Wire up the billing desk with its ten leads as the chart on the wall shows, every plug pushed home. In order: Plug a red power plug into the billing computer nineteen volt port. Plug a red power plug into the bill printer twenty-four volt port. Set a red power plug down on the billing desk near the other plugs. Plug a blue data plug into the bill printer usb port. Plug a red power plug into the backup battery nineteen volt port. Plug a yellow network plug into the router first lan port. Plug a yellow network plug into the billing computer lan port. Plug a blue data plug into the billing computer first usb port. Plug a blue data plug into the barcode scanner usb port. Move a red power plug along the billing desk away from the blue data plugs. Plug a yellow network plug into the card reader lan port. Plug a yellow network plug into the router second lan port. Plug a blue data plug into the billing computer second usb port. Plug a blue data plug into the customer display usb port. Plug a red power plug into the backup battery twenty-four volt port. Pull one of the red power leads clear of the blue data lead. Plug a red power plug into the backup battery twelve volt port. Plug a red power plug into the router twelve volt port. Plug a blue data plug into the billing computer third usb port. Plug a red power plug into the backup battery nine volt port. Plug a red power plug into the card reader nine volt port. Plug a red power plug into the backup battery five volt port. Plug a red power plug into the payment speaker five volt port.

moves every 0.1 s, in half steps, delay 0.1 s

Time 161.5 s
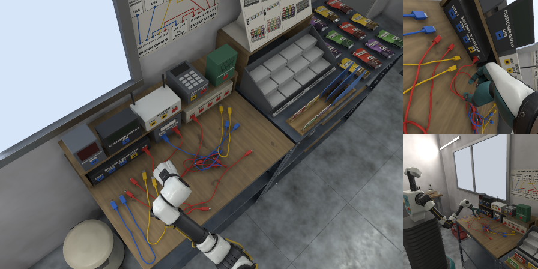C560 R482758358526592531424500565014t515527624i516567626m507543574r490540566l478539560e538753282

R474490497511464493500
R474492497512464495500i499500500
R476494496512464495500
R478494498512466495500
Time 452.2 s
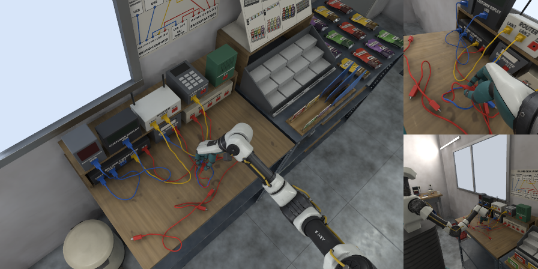C560 R515763372487594468407500537002t516535625i516557625m507545562r490544555l478541551e596740321

R519524484500522500500
R517528486500518500500
R513530491500514500500
R507528493500510500500
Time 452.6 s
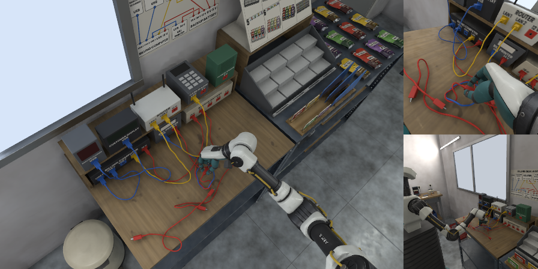C560 R518768370483594470412500548002t516535625i516557625m507545562r490544555l478541551e602743318

R505524493500508500500
R504518496
R502514496
hold
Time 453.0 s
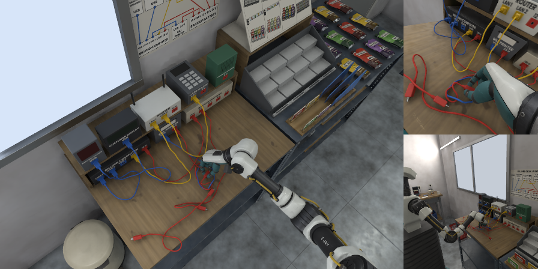C560 R519774369481594470415500553002t516535625i516557625m507545562r490544555l478541551e604745315

hold
hold
Rt500510497i502491497
Rt500503499i501497499
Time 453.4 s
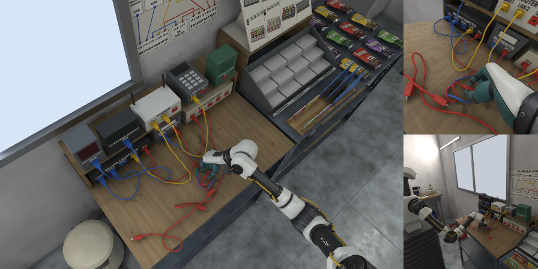C560 R519775369482594471415500553002t516535625i516557626m507545562r490544555l478541551e604746314

Rt500499500i500501500
Rt500496500i499503500
Rt500495500i499505500
Rt499493500i499507500m500499505r500498504l500499504
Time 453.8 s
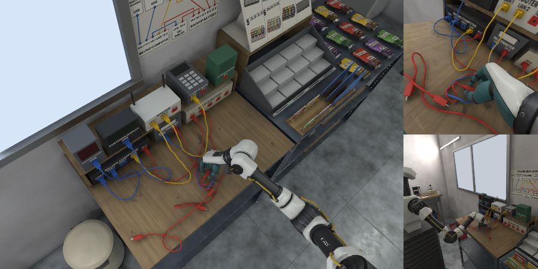C560 R519775369482594471415500553007t516531625i516561626m507545562r490544555l478541551e604746314

Rt499496500i499505500m500499504l500499503
Rt499499500m499499508r500498507l501498506
Rm499500505r500499504l500499503
R500488498l500500503
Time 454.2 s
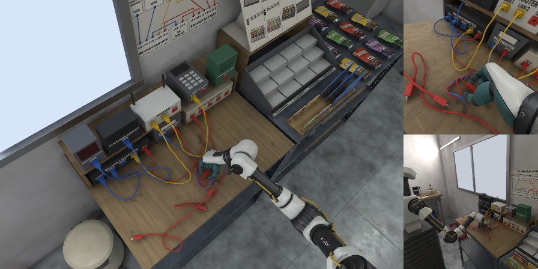C560 R519775369482594471415500553012t515528625i515566626m506543569r490541561l478540556e604746314

R500476498m500500502r500500502l500500502
R500456498m500500502
R502442498m500500502r500500502l501500502
R510430501m500500502r500500502
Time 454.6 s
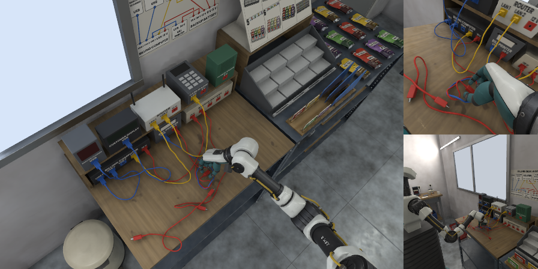C560 R519768369481594471415500553012t515528625i515566626m506543572r490541564l478539558e605744317

R516426502m500500502l501500501
R520434502m500500502r500499501
R518446502
R514464501
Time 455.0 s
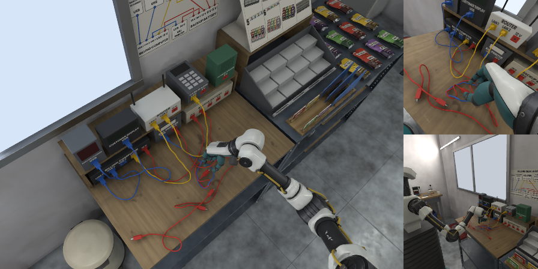C560 R522757370481594471415500553012t515528625i515566626m506543574r490540566l479539559e608739321

R508474501
R504486498
R502492498
hold
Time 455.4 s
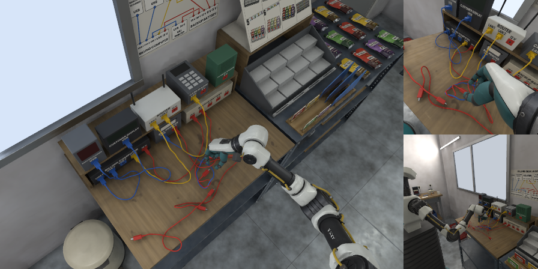C560 R524753370481594470415500553012t515528625i515566626m506543574r490540566l479539559e611736324

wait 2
R494504501t500504499i501495499
R486512503502498500500t501512497i502487497m500500498r500500499l500500499
R478520504500496500500t500504499i501495499m500501500r499500500l500499500
R474526503500494500500t501511497i502489497m500500498r500501498l500500499
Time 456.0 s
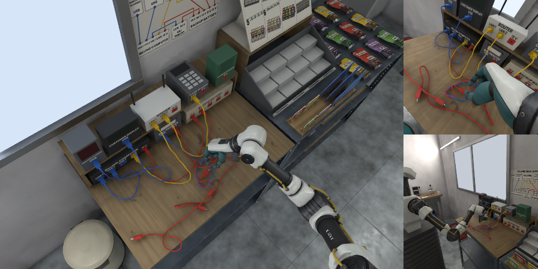C560 R522755371482594471415500552001t516535623i516558624m506543573r490540565l479539559e609737323

R472528505500494500500t500499500i500501500m500500501r500500501l500500501
R473530507502494500500t500509497i501491497m500500498r500501499l500500498
R473530507502494500500t499497501i499503501m500500501r500500501l500500501
R476532504500494500500t500505499i500495499m500500499r500500498l500500499
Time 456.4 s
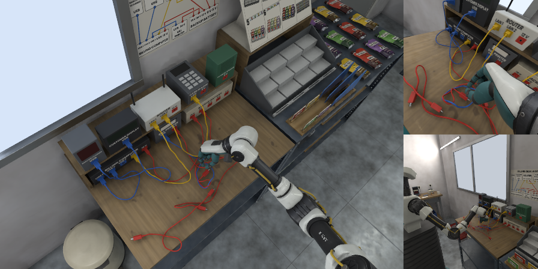C560 R516761373483594470412500548000t516540622i517553623m506544572r490540565l479539558e600740321

R482534504500494502500t500495502i499506502m500500501r500500501l500500501
R488536501502494500500t500494502i499506502m500500501r500500501
R494532501502494500500i499507502
R496524498500494500500m500500501
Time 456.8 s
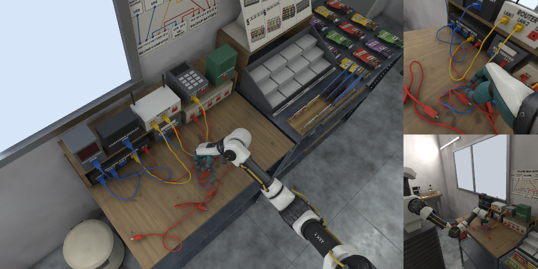C560 R513769374485594469410500544001t515535624i516558625m506544574r490540566l478539559e593741319

R496518500
R494510501
R494506501
R496504500
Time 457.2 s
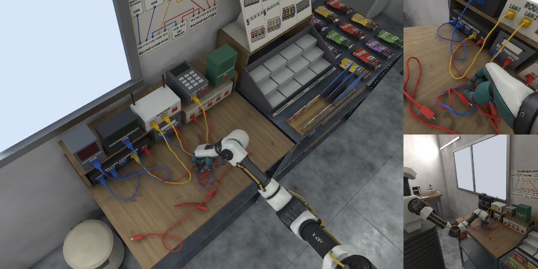C560 R512773374485594468409500542004t515533624i516560625m506544574r490540566l478539559e591741319

R498504498
R498504498
R500504498
R500504498
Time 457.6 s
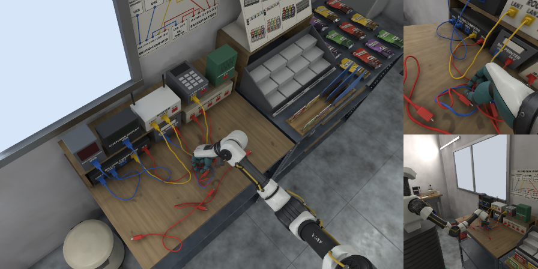C560 R511775375485594468409500542004t515533624i516560625m506544574r490540566l478539559e590741318

hold
hold
hold
Ri499501501
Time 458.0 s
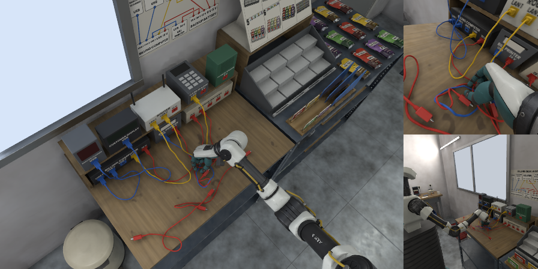C560 R511775375485594469409500542004t515533624i516560625m506544574r490540566l478539559e590741318

Rt500504500i500497500
R500498498i500496500
R500500498t500504500i501495500
Rt499504500i500495500
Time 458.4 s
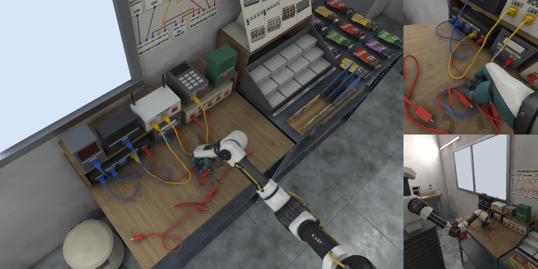C560 R511775375485594469409500542000t516536624i516556625m506544574r490540566l478539559e589741318

Rt499504500i500495500
Rt499504500i500495500
Rt499505500i501495499
Rt499505500i501494498
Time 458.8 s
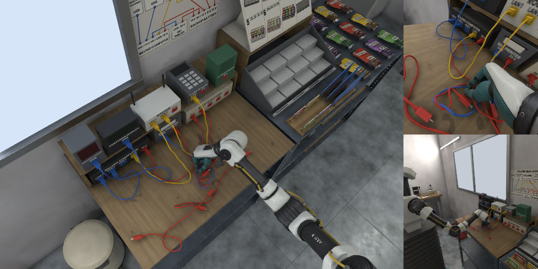C560 R511775375485594469409500542000t516539625i516552626m506544574r490540566l478539559e589741318

Rt500507500
Rt499508499
Rt500507498i501496499
Rt500514495i502489496m500500499r500500499l501500499
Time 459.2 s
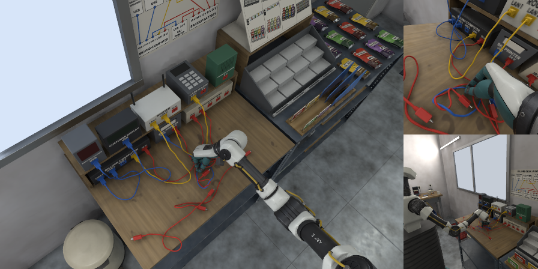C560 R511775375485594469409500542000t515539626i517550625m506544574r490540566l478539559e589741318

Rt501522492i503482492m500500497r500500497l501500497
Rt502527490i504478489
Rm500500497r500500497
R500500498m500500497r500500497l501500498
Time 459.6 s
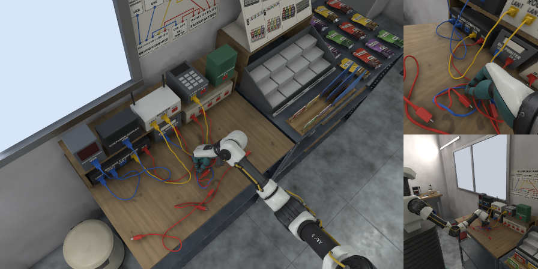C560 R511775375485594469409500542000t515540626i517549625m506544571r490540563l479539557e589741318

R500494496m500500497l501501498
R499488494m500500497r500500497l500501498
R497482494m500500497r500500497l500500498
R497476492m500500497l500500498
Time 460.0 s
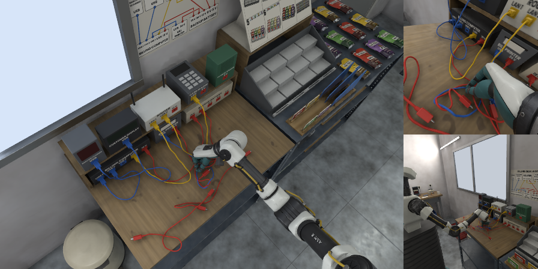C560 R511774374485594468409500542000t514541626i517550625m506544567r490540559l479540554e589741318

R499476492m500500497r500501497l500501498
R499480494m500500497l500501498
Rt502510497i501494498m500501498l500501499
Rt502509496m500500501r499501501l500500501
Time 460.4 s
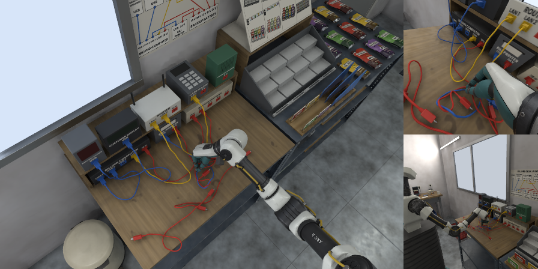C560 R510771374485594469409500542000t514541626i517550625m506544564r490541557l479541552e589741319

Ri501494498m500500503r499501503l500500503
Rt501505498i501497499m500499504r500500503l500499503
Rt501504498i501498499m500500504r500499503l501499503
Rt501504498i500499499m500500504r500499503l501499502
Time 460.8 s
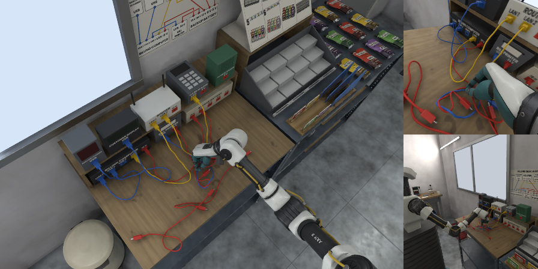C560 R510771374485594469409500542000t514540625i518550625m506544568r490541560l478540555e589741319

Rt501502499i500502500m500500504r500499504l501499503
Rm500500504l500500503
Rr500500503
Rt500504499m500500502l500500502
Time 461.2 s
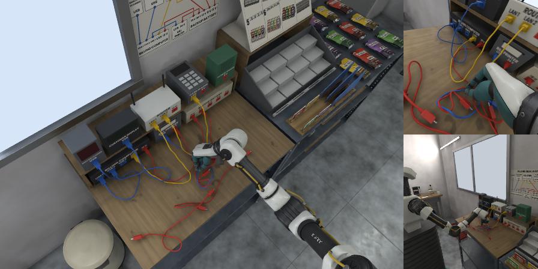C560 R510771374485594469409500542000t514538625i518550625m506544572r490540564l479539558e589741319

hold
Rm500500501r500500501
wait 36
R503482492506500497500t500503499i499503501
R505468487512500495500t501498499i499508501
R509458485519498492500t500492499i498514501
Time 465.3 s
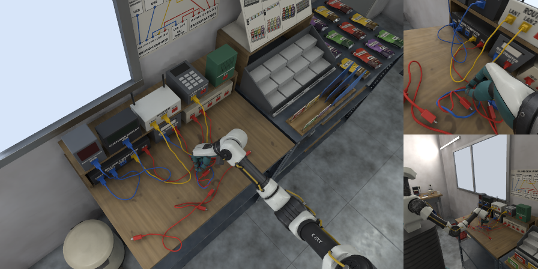C560 R511769373486595471409500542000t514539625i517551626m506544574r490540566l479539559e590742318

R508456483523500490500t501489500i498516501
R512458481525500487500i498512500
R516460482525500487500t500496500i499504499
R519462484523498488500
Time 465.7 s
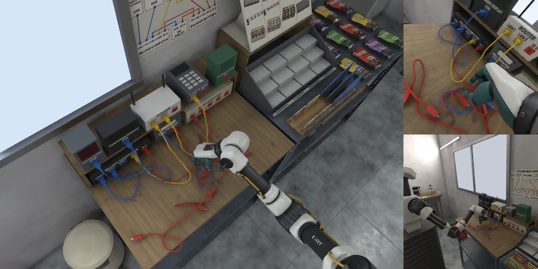C560 R513761371493599486409499542012t515529625i515567627m506544574r490540566l479539559e591744315

R519468484521500488500
R517472486515500492500
R515478488512500495500
R511484493
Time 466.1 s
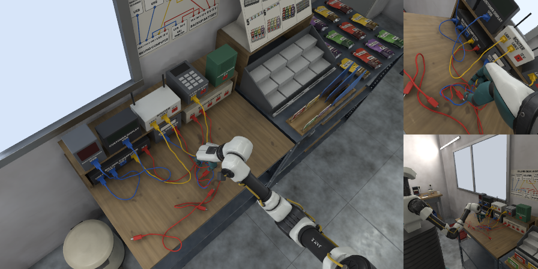C560 R517756369499600499409500542011t515529624i515565626m506544574r490540566l479539559e591746313

hold
hold
hold
R500496496i499503500
Rt500491502i499513502
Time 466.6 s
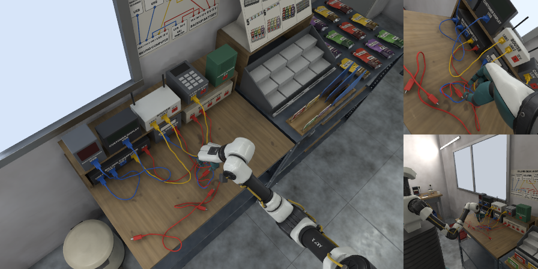C560 R518755369500600501409500542011t515529624i515565626m507544574r490540566l479539559e591746313

Rt500476502i499527501
Rt501468500i500535498
Rt501468497i501528496
hold
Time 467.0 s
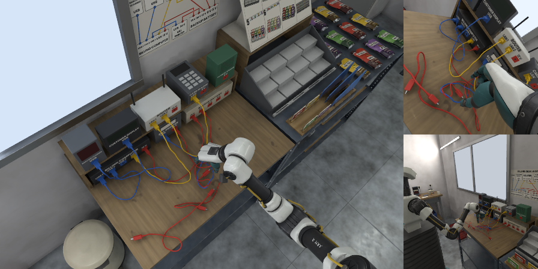C560 R518755368500600501409500542059t515498625i514601625m506544574r490540566l479539559e591746313

hold
hold
hold
Rt500515501i500489502
hold
